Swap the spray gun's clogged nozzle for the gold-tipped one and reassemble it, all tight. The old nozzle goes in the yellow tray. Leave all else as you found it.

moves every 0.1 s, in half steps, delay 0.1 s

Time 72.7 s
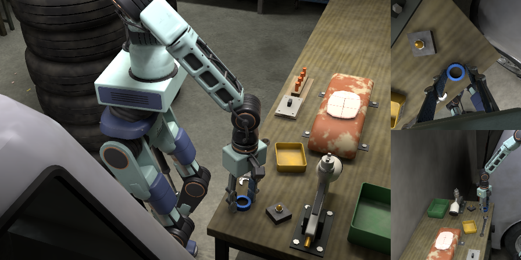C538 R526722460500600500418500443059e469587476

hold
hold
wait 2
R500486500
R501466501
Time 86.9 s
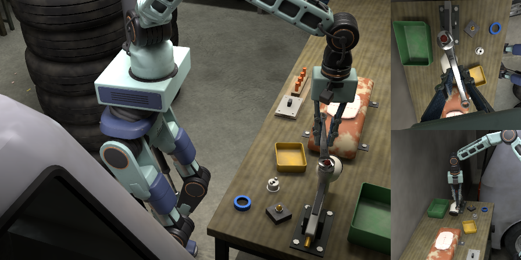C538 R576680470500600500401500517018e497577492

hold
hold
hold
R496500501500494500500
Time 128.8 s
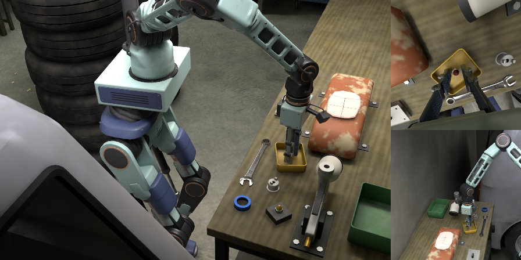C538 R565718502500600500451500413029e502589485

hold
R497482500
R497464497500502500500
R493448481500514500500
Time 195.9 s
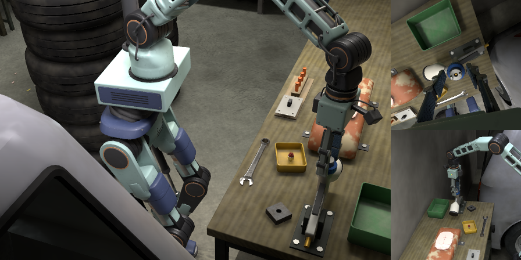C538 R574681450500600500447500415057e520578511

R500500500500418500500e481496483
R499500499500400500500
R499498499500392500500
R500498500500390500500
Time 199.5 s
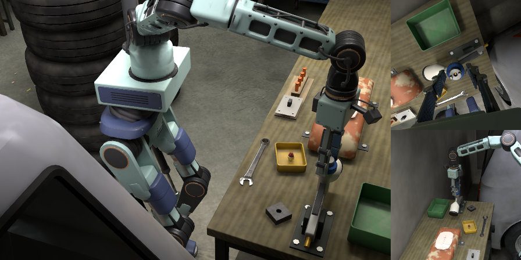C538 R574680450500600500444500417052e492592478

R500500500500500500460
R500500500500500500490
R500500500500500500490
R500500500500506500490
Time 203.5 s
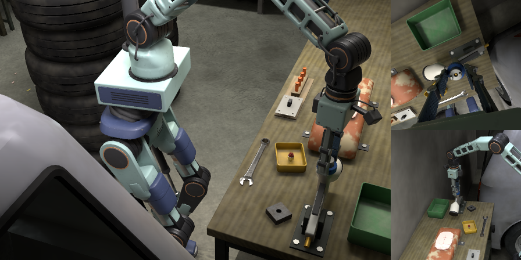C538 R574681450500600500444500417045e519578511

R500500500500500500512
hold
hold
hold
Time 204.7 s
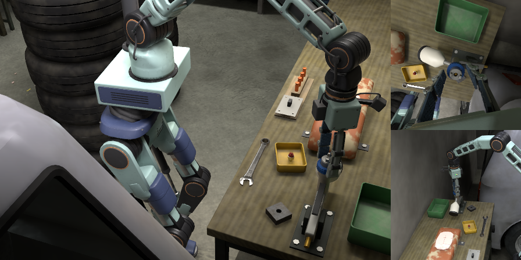C538 R574680450500600500529500404057e515577506

R500500500500388500500e478500477
R500500500499388501500
R500500500499392501500
R500500500501390501500
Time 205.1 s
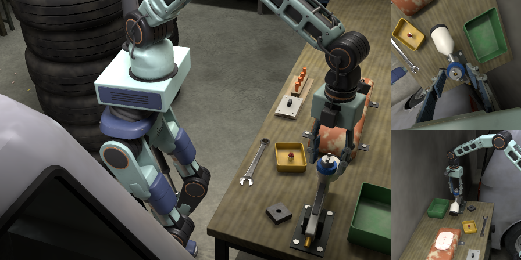C538 R574681450500600499590500457057e511577502

R499500499501390501500e478506474
R500500500500390500500
R500500500500388500500
R500500500500392500500
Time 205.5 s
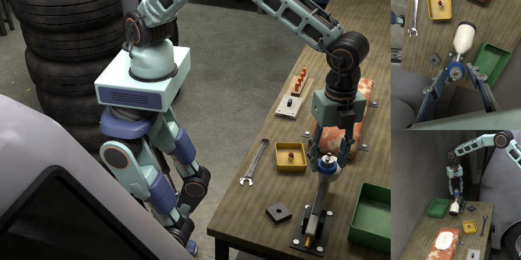C538 R574680450500600500593500538057e506578497

R500502500500392500500
R500502500499390501500
R500500500499388501500e482512476
R500500500501392501500
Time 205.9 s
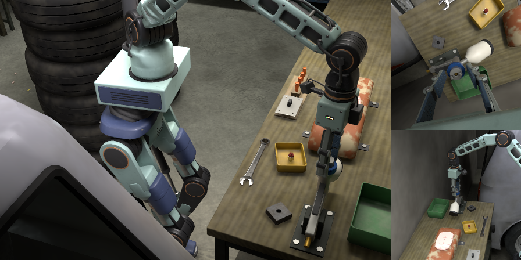C538 R574681450500600499535500594057e503580493

R500500500501392501500
R500500500500388500500
R500500500499390501500
R500500500499390501500e484516477
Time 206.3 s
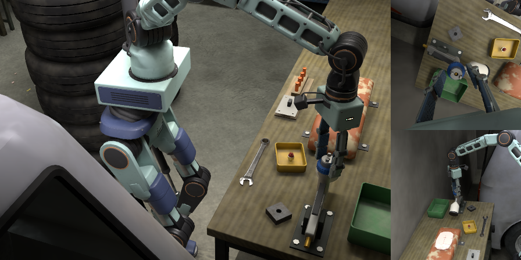C538 R574680450500600500455500589057e499582488

R501500501501392501500
R500500500501392501500
R500502500500390500500
R500500500500392500500
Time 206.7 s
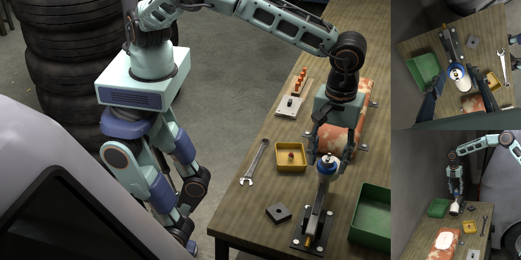C538 R574680450500600500404500527057e496586483

R499500501500392500500e485520478
R500500500500392500500
R499502499499394501500
R501500499499408501500
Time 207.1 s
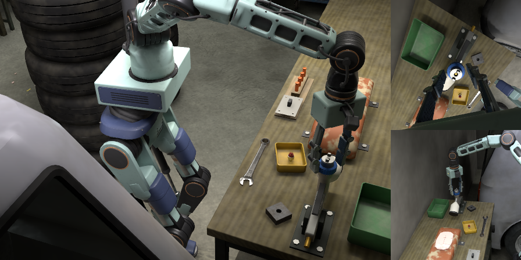C538 R574680450500600500414500449057e493590480

R501500501500428500500
R500500500500460500500
hold
hold
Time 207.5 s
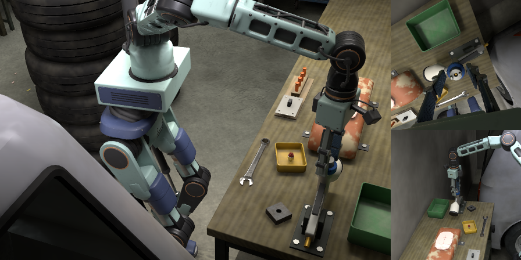C538 R574680450500600500444500417057e492591478

R500500500500500500460
R500500500500500500460
R500500500500500500460e497506494
R500500500500502500460
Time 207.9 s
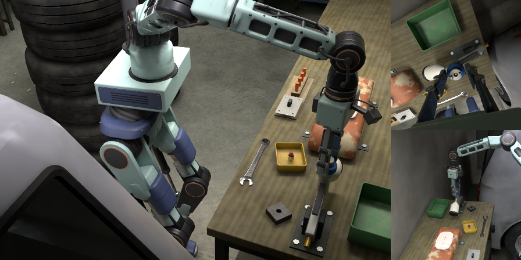C538 R574680450500600499444500417045e492592478

R500500500500502500490
R500500500500500500490
R500500500500504500490
R500500500500526500500
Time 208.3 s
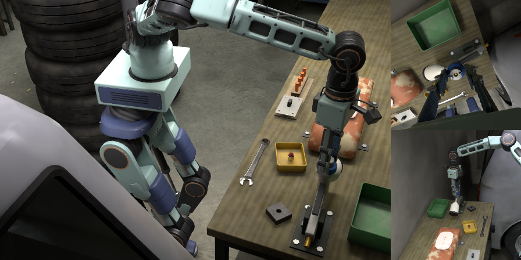C538 R574680450500600500444500417045e492592478

R500500500500554500500
R500500500500580500500
R500500500501600499500
R500500500501608499500
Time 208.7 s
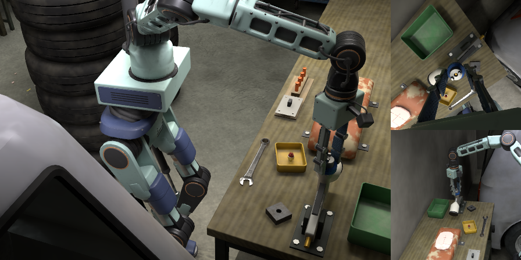C538 R574680450500600500413500451045e494589481

R500500500500610497500e510484516
R500500500500608497500
R500500500500610497500
R500500500499610499500
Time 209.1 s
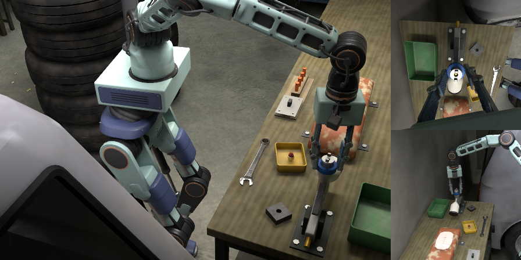C538 R574681450499600500405499531045e497585485

R500500500499608499500
R500500500497608497500e508482517
R500500500497608497500
R500500500497608497500
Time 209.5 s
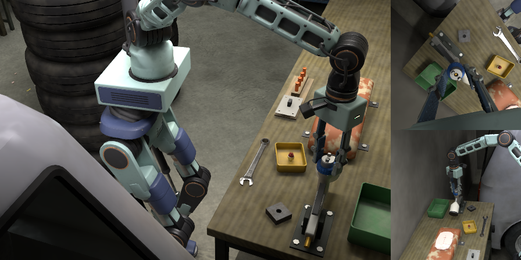C538 R574681450499600501457499590045e500582488

R500500500499608499500
R500500500497610500500
R500500500497610500500
R501500499497606500500
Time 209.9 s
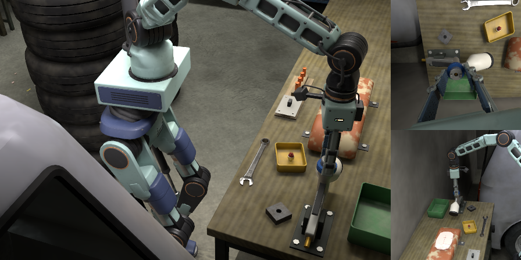C538 R574681450500600501537499593045e504579494

R501500499497608500500e515492519
R501500499497608500500
R501500499500608500500
R501500499500608500500
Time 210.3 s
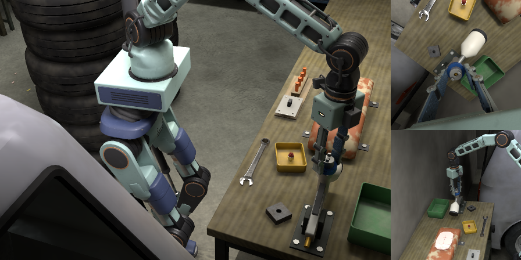C538 R574681450500600500593500537045e507578498

R500500500500610500500
R500500500500610500500
R500500500500614500490
R500500497497612500490
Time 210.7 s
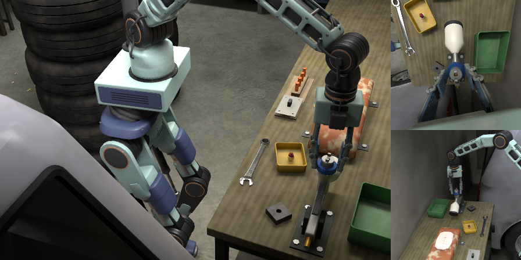C538 R574681450500600501591500459046e512577502

R500500500499612499490e514498517
R501500501500612497500
R499500499501612499500
R501500501500594500500
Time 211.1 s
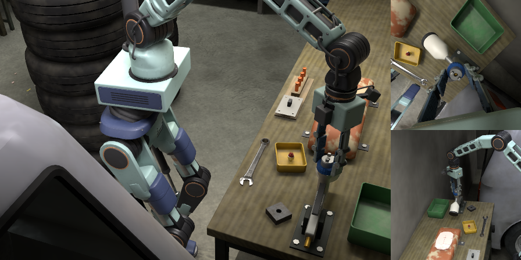C538 R574681450500600500533500406046e515577506

R503500500500574500500
R500502500500544500500
R497500500500518500500
hold
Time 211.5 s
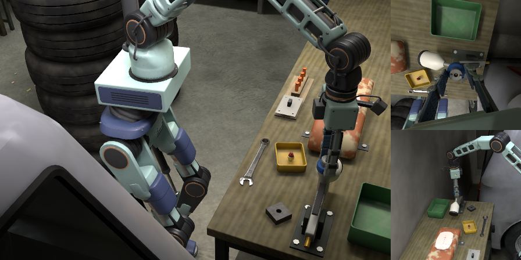C538 R574681450500600500492500400045e517577508

hold
R500500500500504500511
hold
hold
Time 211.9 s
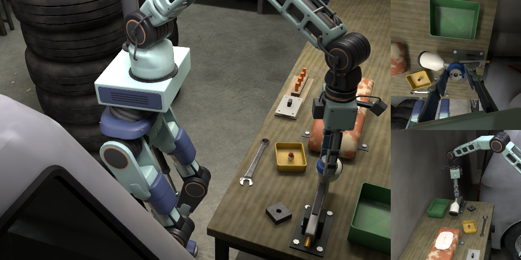C538 R574681450500600500491500400051e517577508

hold
R500500500500478500500
R500500500499436501500
R500500500499408501500
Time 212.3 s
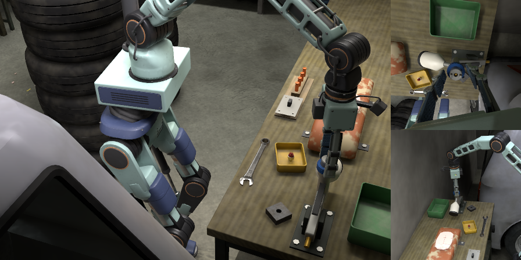C538 R574681450500600500503500400056e516577507

R500500500500396500500
R499500499500420500500e481500480
R500500500500462500500
hold
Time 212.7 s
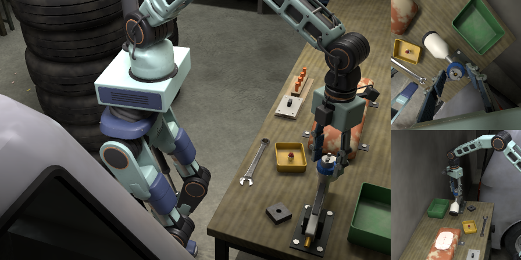C538 R574681450500600500562500421056e513577504

hold
R500500500500500500460
R500500500500500500460
R500500500500500500460
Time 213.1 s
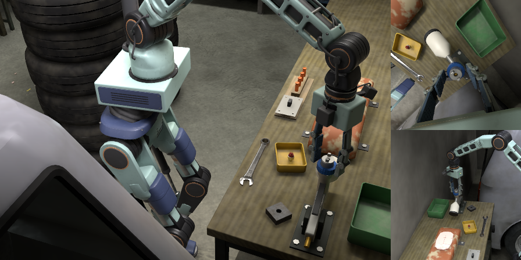C538 R574681450500600500563500423049e513577504

R500500500500500500460
R500500500500502500490
R500500500500502500490
R500500500500518500490
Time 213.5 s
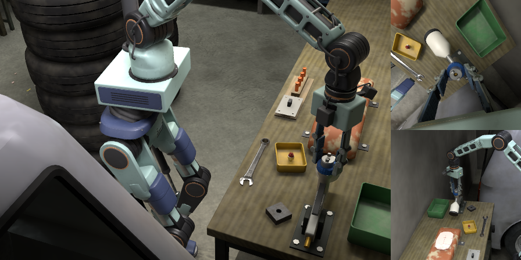C538 R574681450500600500563500422045e513577504

R500500500500550500500
R500500500500574500500
R499500499500582500500
R500500500500564500500
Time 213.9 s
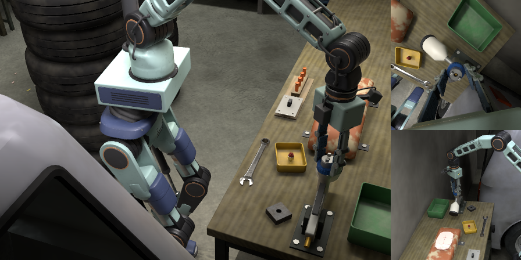C538 R574681450500600500531500405046e515577507

R499500499500536500500
R500500500
hold
hold
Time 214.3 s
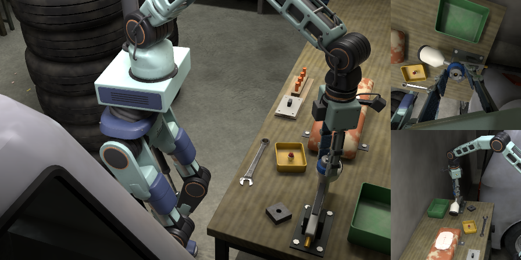C538 R574681450500600500510500400045e516577507

R500500500500502500520
hold
hold
hold
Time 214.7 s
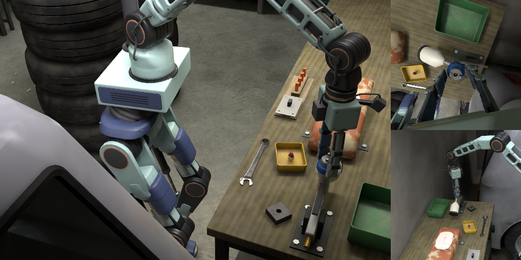C538 R574681450500600500509500400064e516577507

hold
hold
R500494500
R500482500
R500460500
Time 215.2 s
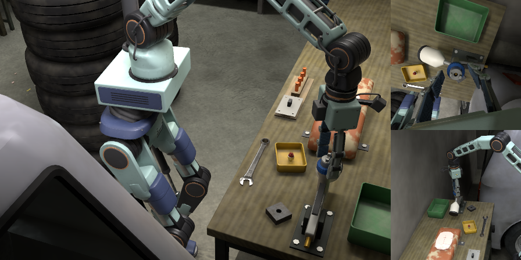C538 R574680450500600500509500400065e516577508

R500438500
R491426508
R475426523
R458442537
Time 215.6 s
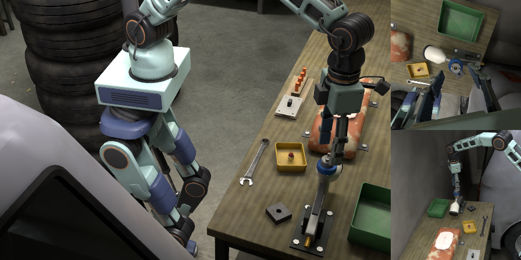C538 R573667451500600500509500400065e511571512

R448464547
R451486544
R465496533
R481500518
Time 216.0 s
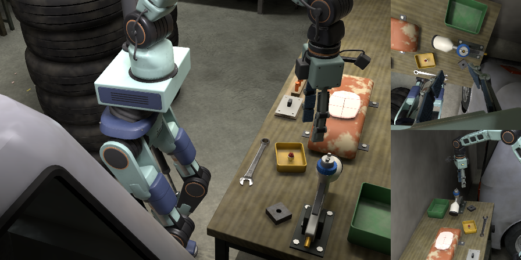C538 R562660460500600499509499400065e502561520

R493502507
hold
hold
hold
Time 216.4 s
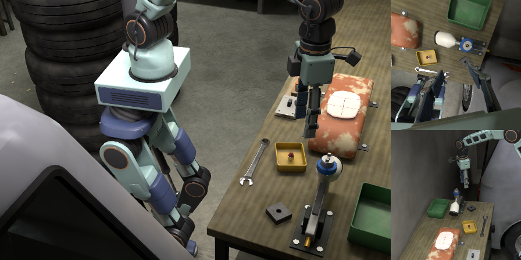C538 R561660462500600500509500400065e502561521

hold
hold
hold
hold
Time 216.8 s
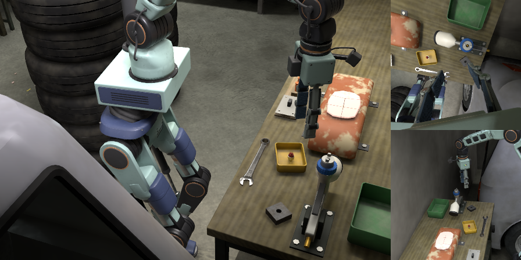C538 R561660461500600500509500400065e502561521

hold
hold
hold
hold
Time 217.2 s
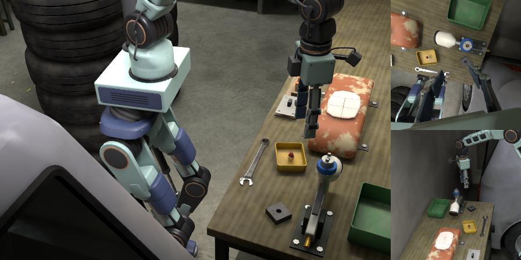C538 R561660461500600500509500400065e502561521

done
